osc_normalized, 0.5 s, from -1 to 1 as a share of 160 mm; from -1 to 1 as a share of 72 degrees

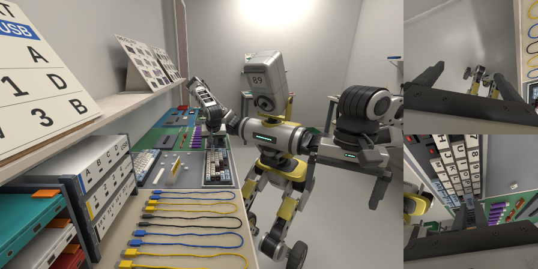R 250 -194 874, -32 -35 -88, 73 -68 0, 16. L 400 340 953, 0 -1 -100, 19 -98 0, 110. Base. Camera 865 384 1239, -64 -68 -35, -72 69 -4

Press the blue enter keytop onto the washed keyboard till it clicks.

[-0.187, -0.039, -0.078, 0.000, -0.005, -0.040, 0.75, 0.000, 0.000, 0.000, 0.000, 0.000, 0.000, -1.00, 0.000, 0.000, 0.000]
